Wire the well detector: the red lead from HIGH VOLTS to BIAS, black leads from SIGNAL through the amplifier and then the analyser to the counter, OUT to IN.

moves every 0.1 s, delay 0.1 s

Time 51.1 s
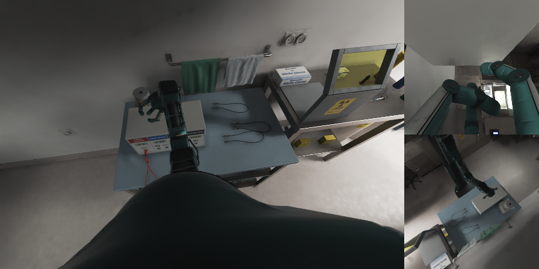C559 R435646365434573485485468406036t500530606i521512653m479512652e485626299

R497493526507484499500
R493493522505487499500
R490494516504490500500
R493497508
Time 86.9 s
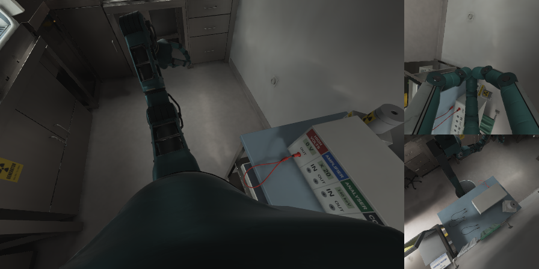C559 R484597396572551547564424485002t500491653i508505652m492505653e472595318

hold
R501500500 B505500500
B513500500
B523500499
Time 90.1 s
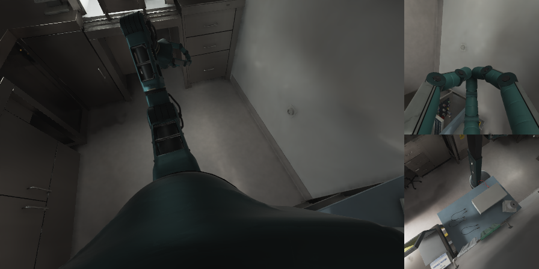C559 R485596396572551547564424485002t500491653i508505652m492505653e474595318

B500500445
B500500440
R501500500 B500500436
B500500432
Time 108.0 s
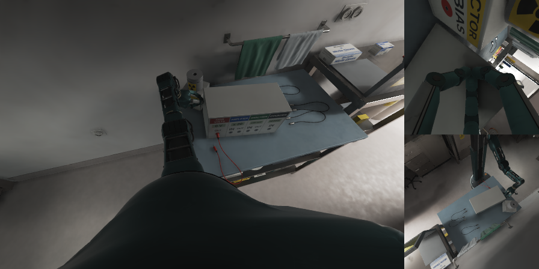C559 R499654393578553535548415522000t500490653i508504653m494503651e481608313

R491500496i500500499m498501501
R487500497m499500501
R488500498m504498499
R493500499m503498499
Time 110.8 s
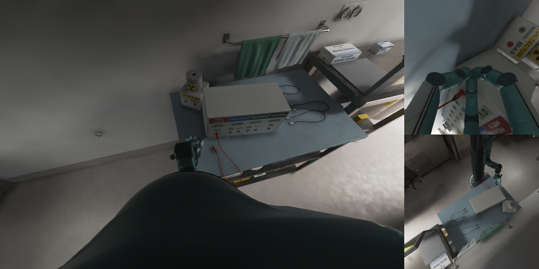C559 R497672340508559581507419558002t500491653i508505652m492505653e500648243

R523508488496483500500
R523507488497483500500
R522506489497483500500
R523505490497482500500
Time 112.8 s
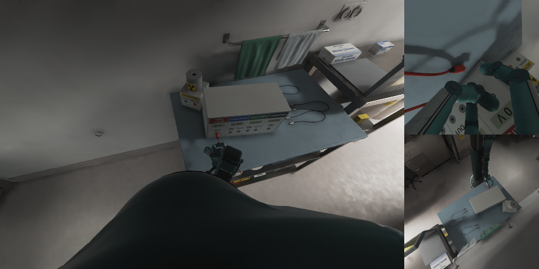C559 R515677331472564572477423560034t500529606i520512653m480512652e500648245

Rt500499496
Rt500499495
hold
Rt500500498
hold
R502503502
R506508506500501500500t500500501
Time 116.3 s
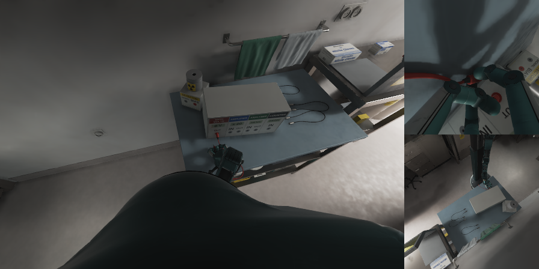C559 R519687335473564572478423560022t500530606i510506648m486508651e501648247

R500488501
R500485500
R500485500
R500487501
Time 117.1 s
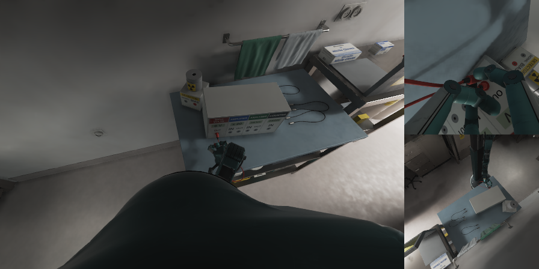C559 R519678335473564572478423560022t500530606i510506648m486508651e502648248

hold
hold
hold
R485494504504500496500
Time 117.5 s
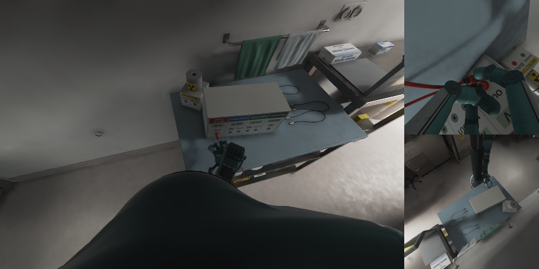C559 R519678335473564572478423560022t500530606i510506648m486508651e502648249

R469488508509500494500
R460484510512499496500
R456483511513498500500
R455486512512498506500
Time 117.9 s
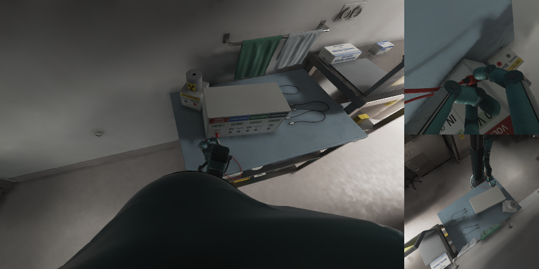C559 R503671340476553581473416547022t500530606i510506648m486508651e499648241

R456491514509499511500
R462498522503502512500
R468505530498504511500
R476513537494507509500
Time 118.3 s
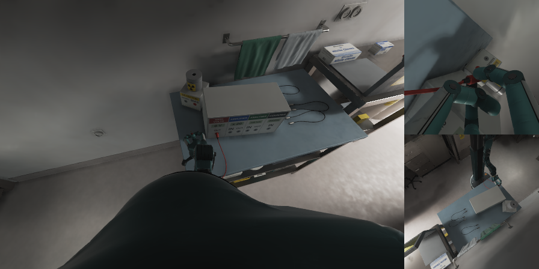C559 R486669349471544585489410542022t500530606i510506648m486508651e500648245

R483519540491509507500
R487519542490510505500
R488516542490512504500
R489511540490513502500
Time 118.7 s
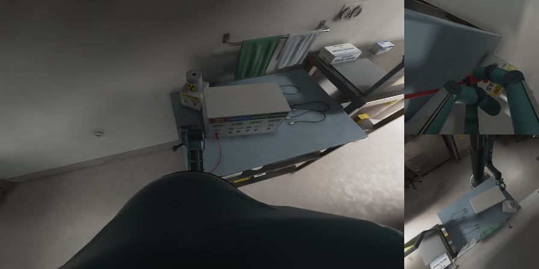C559 R479678367480554582504417555022t500530606i510506648m486508651e497645265

R492505538490514501500
R496499534490514499500
R499494530491514497500
R502487527492515496500
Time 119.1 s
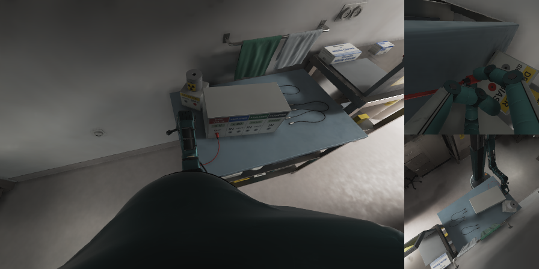C559 R477679382498565576516425565022t500530606i510506648m486508651e492636285

R505482524493515495500
R508479520494514495500
R509479516495513495500
R509481511496511495500
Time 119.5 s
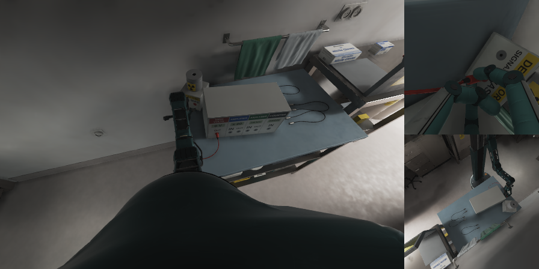C559 R481670391519571568525430567022t500530606i510506648m486508651e488625300

R507484508498508496500
R505491504499504498500
hold
hold
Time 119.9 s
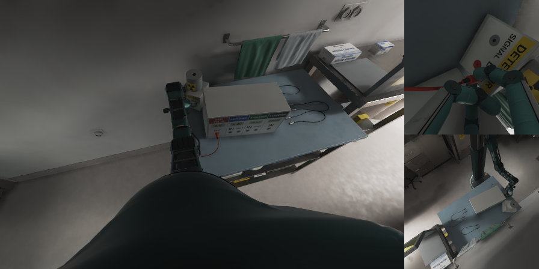C559 R483666393527572564527431567022t500530606i510506648m486508651e486621304

hold
R500506501499502500500
R500513503498503501500
R501515505498503501500
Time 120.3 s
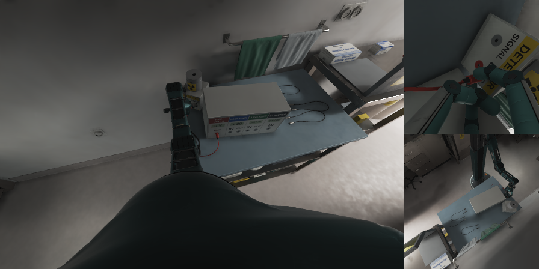C559 R483669394528573562529432567022t500530606i510506648m486508651e486620306

R503514506499504501500
R503511507499503501500
R503509506499502501500
R502505505499502501500
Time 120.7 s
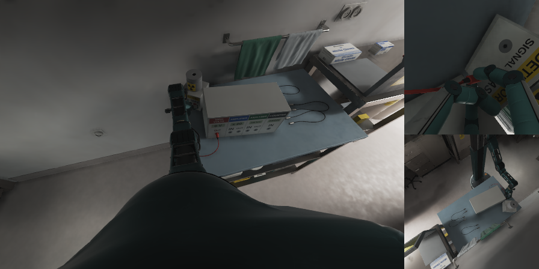C559 R485674397530574560533433567022t500530606i510506648m486508651e486615309

R501503503
hold
R500501500
hold
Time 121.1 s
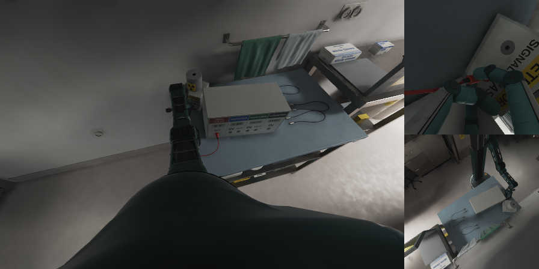C559 R485675397530575559534434567022t500530606i510506648m486508651e486613311

hold
R501499502
R501499503
R501500503
R501500502500501500500
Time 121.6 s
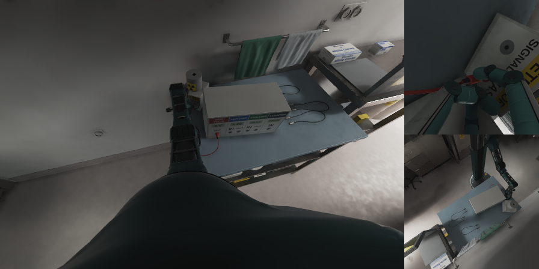C559 R485675398530575559534434567022t500530606i510506648m486508651e486612312

R502500503
R502500504
R502500504
R501500503
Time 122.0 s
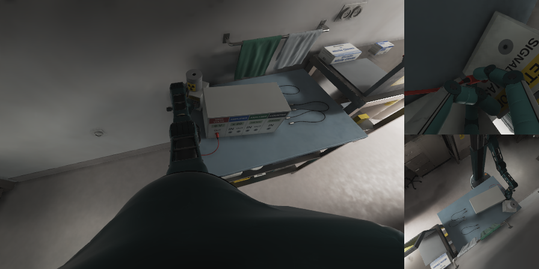C559 R486675400531575559535434566022t500530606i510506648m486508651e486609314

R501499503e501491505
R502499504
hold
hold
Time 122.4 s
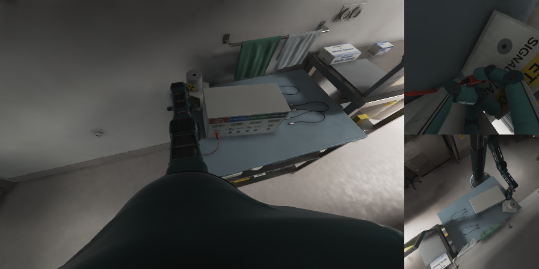C559 R486676401531575559535434566022t500530606i510506648m486508651e487607315

hold
hold
R501499504
R503500507
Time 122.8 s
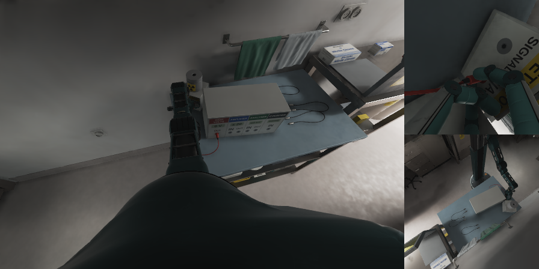C559 R486676401531575559535434566022t500530606i510506648m486508651e486606316

hold
hold
hold
R501499503
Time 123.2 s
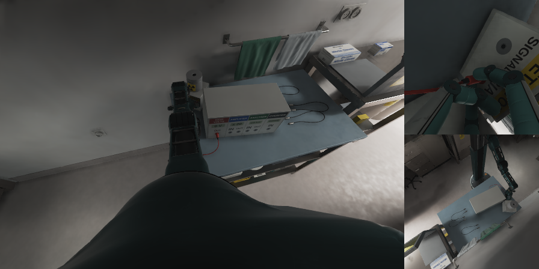C559 R487676402531575558535434567022t500530606i510506647m486508650e487603318

R501499502
hold
R501499502
hold
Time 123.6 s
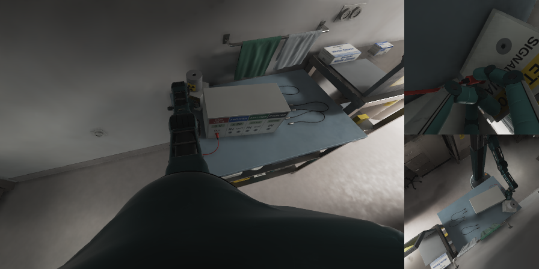C559 R487676402531575559535434566022t500530606i510506647m486508650e487605317

hold
Ri509505499m497502500
Rm496502500
Ri509505498m495503499
Ri508505499m496502500
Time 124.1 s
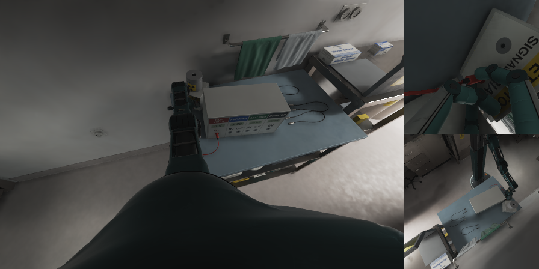C559 R487676402531575559535434566029t500530606i516509646m483510650e487605317

Ri501501503m500500501
Ri496497503m502499502
Ri491495502m503498502
Ri491495501
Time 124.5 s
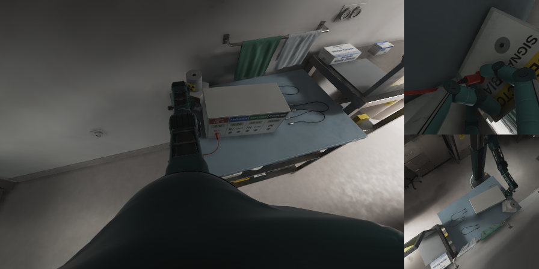C559 R487676402530575559535434566031t500530606i518510648m482510651e487605317

Ri498499503
Ri502501503
Ri505503504m501499500
Ri503502502m502499500
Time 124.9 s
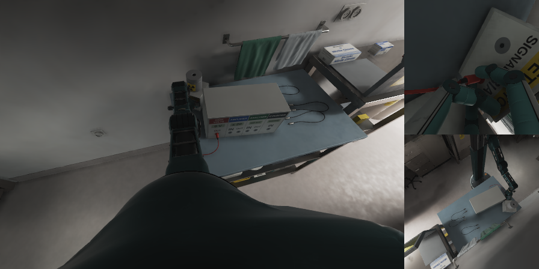C559 R487676402531575559535434566028t500530606i515509652m484509652e487605317

Ri501501501
R498500496501498500500
R497500491501497499500i501500499
R497501488501496499500i500500499m502499499
R497499489502496499500
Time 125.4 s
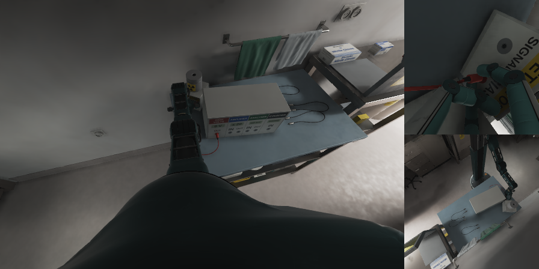C559 R486676399529574560532433567028t500530606i516509652m485509653e487613311

R497500489502497499500
R498500490502497499500m499500500
R499501493
Ri500500501
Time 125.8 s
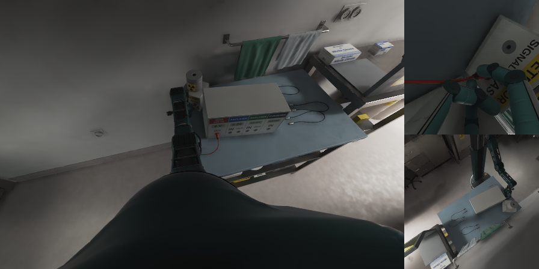C559 R485676395527572564528431566027t500530606i516509652m485508652e487621305

hold
hold
Ri491495500m510494499
Ri490494499
hold
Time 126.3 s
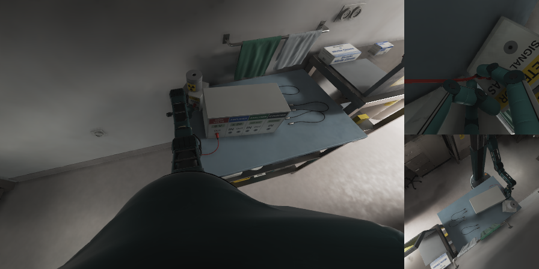C559 R485676395527572564528431566022t500530606i513507653m489507652e487621305

Ri493496497
R500500500i489494495m507496497
Ri485491492m510494495
Rt500499499i483490490m512493494
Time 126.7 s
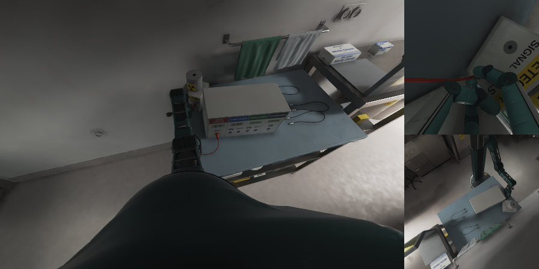C559 R485676395527572564528431566017t500530606i509505654m492505653e487621305

R500500500i482489488m514492492
Rt500499499m516491490
Rm517490488
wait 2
R499499500
R499498501
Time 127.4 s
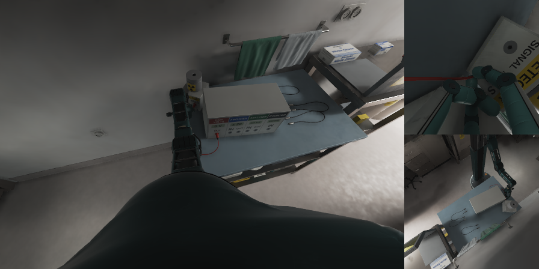C559 R485676395527572564528431566015t500529605i509505653m492504652e487621305

R499498503
R501499504
R502499506i496497497m503498498
R504499508t500500499i493496495m504498497
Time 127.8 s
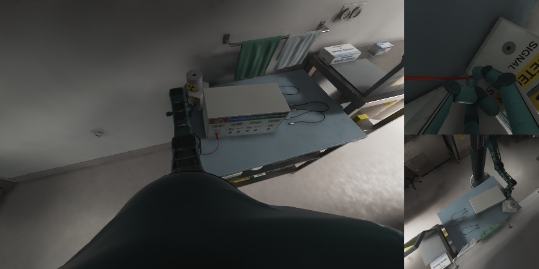C559 R485676396527572563528431567016t500529605i509505653m492505652e487619307

R505499510i490494493m506496496
R506498511i487492492m508495496
R506498512t500500501i484491490m510494495
R505499511t500501501m513493494
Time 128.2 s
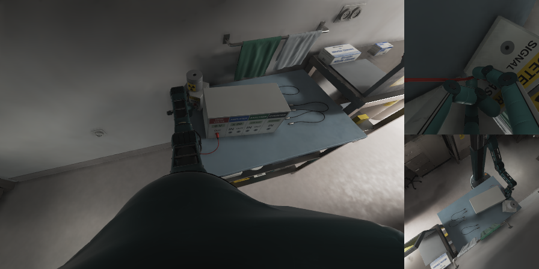C559 R486676398527573563528431567016t500529605i509505652m492505651e487617309

hold
hold
hold
R503500506
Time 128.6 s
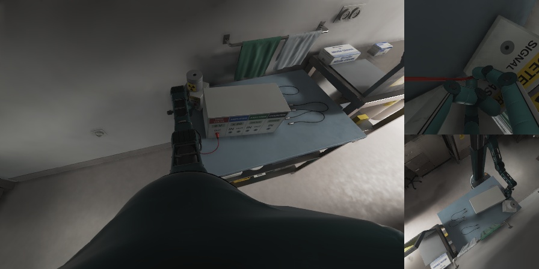C559 R486675398527573563528431567016t500530605i509505652m492505652e488617310

R501499502
R500500500
R500500498
R500500498
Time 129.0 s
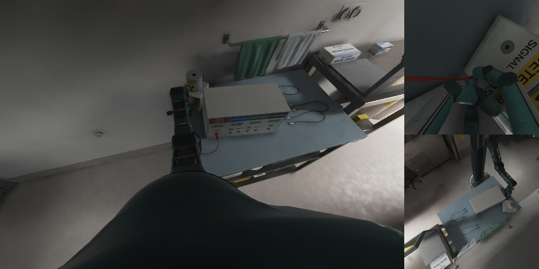C559 R485675396527572564528431566016t500530605i509505652m492505652e487619306

hold
Rt500500501i494496498m504498498
Ri490494497m506496496
Rt500500501i487493494m508495494
Ri484491492m511494492
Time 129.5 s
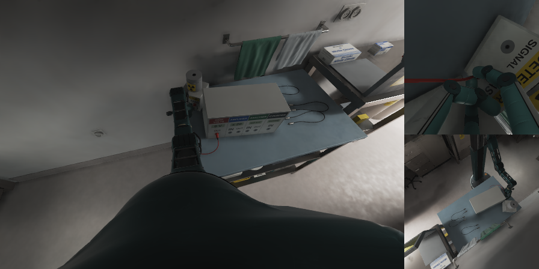C559 R485675396527572564528431566017t500530606i509505654m491505653e487619306

Ri509505499m491505499
Rt500499499
Rt500499498m491505499
Ri511506500m491505501
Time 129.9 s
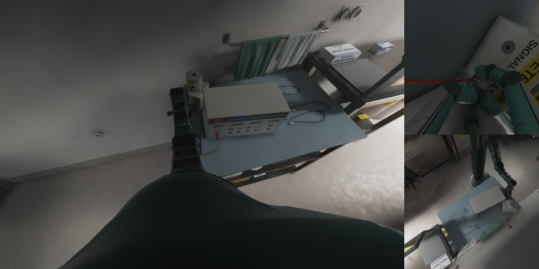C559 R485675396527572564528431566028t500529605i516509653m484509652e487619306

Ri506503500m495503501
Rt500500501i503502500m498501501
hold
Rt500501502
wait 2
R497483495
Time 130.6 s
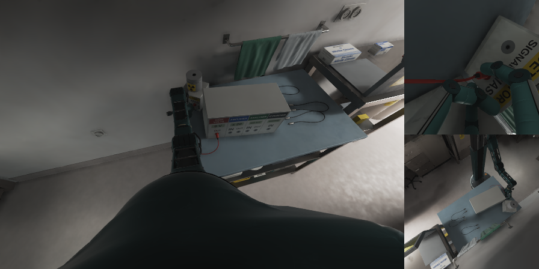C559 R485675396527572564528431566035t500530606i521512653m480512652e487619306

R492466491501499500500
R483460494504494499500
R477461499507489499500
R480461504509487499500
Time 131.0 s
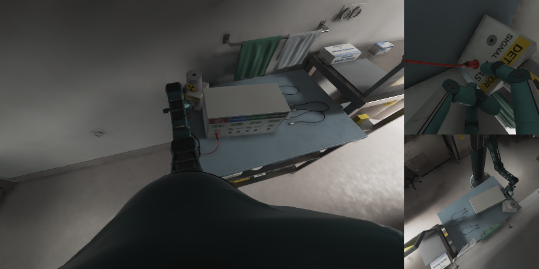C559 R480661394523569569523428565035t500530606i521512653m480512652e485623302

R487461507510486499500
R497461507510485499500
R507462507511485498500
R516463505511486497500
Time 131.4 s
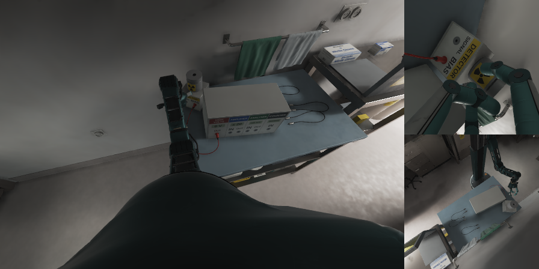C559 R476642397505556583507417555035t500530606i521512653m480512652e487624301

R523464503510486496500
R530466500510486495500
R536469497510486493500
R540473493509487492500
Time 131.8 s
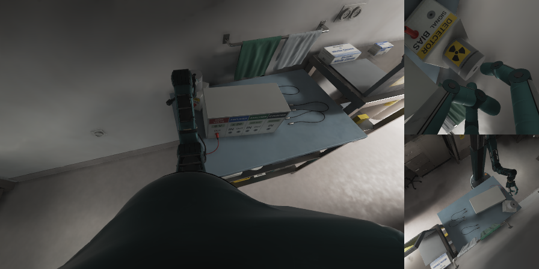C559 R486628397492544589492410543035t500530607i521512653m480512652e496626301

R543477489508488490500
R545482484507488489500
R545486480506489488500
R545491477505490487500
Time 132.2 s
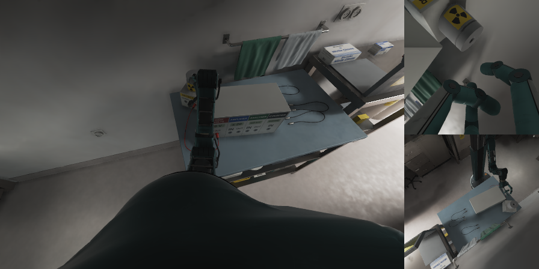C559 R505618392481535591471409529035t500530606i521512653m480512652e507628297

R544496474503490487500
R543500472501490487500
R541504469500491487500
R538508467499491487500
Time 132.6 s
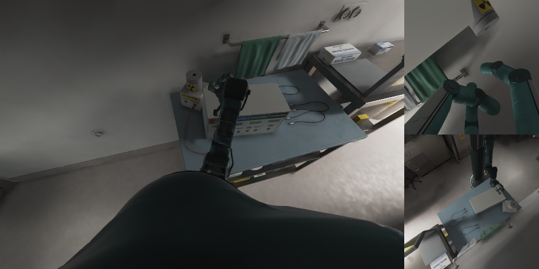C559 R524617380474536589450416519035t500530607i521512653m480512652e517631291

R536513465497492487500
R532516464496492489500
R529518464495493490500
R527521463494493490500
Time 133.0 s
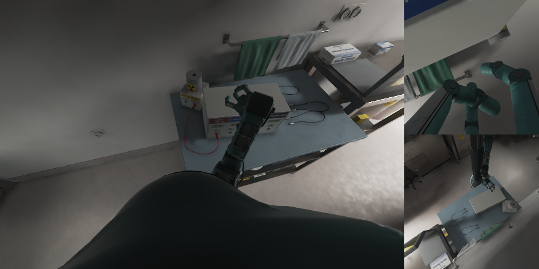C559 R540623365470545584433427515035t500530606i521512653m480512652e524635281

R524523462493493492500
R520525461493493493500
R517527461492493494500
R514529460492493496500
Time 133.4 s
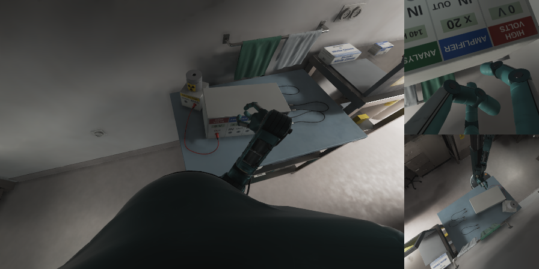C559 R550634348468557576423437514035t500530606i521512653m480512652e525639272

R510530460491493497500
R506532461491493499500
R502533462491494500500
R498533462491494501500
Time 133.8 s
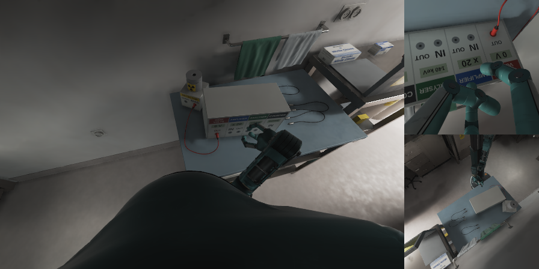C559 R554648330462567564420441514035t500530606i521512653m480512652e523643262

R495533462491493503500
R491533464491493504500
R487533465491494505500
R482533466492494507500
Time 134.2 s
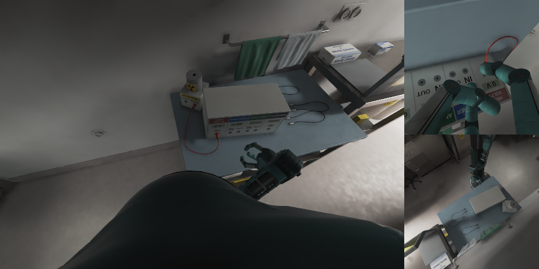C559 R551662313453572551421440513035t500530606i521512653m480512652e516646254

R479532467492494508500
R477530469492494508500
R476528472493494508500
R478523477495495507500
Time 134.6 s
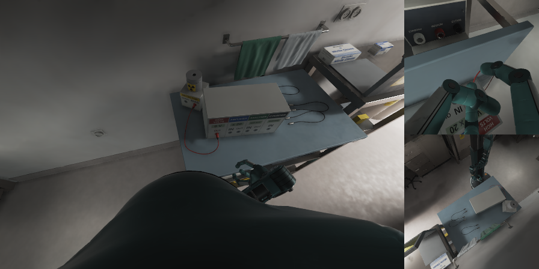C559 R541676298440571537428432514035t500530607i521512653m480512652e508647248

R482517482496497506500
R485513487496498505500
R489509490497498503500
R494505495
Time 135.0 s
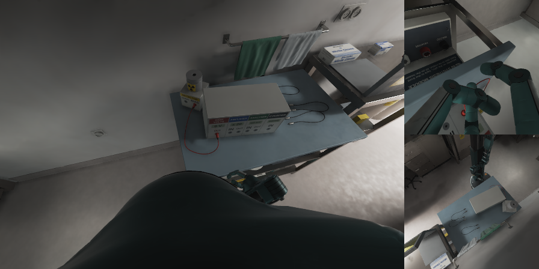C559 R533684290433567530433427515035t500530606i521512653m480512652e503648245

hold
R500500500500500501500
hold
hold
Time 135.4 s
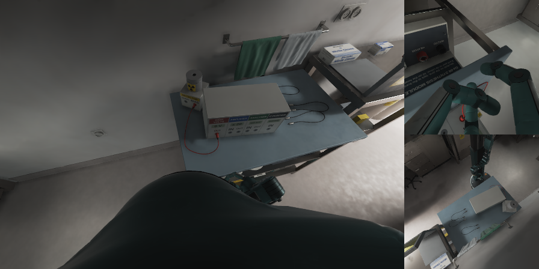C559 R532684289432567530434426515035t500530607i521512653m480512652e503648245

R500499500
R500495500e500495500
R500487500e500487500
R500480500e500481500
